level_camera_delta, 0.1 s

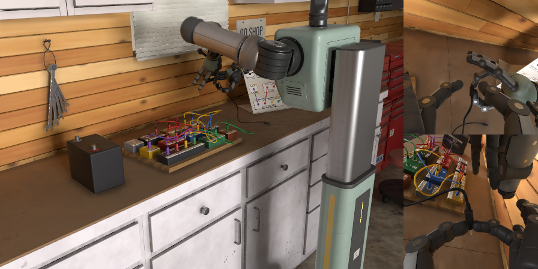R 69 464 2018, -75 43 -51, -66 -52 54, 5, tips 0 -13 128, 23 78 145, 0 10 130, -23 78 145. L 42 397 1997, -5 75 66, 74 -42 53, 23, tips 0 21 145, 23 -98 133, 0 -20 147, -23 -103 129. Base. Camera 658, -1 33 94, 100 2 0

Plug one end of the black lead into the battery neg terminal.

R500500500500500500495t500507496i500500500m500486491r500500500 L500500500500500500501t500500500i500496496m500499499r500500500
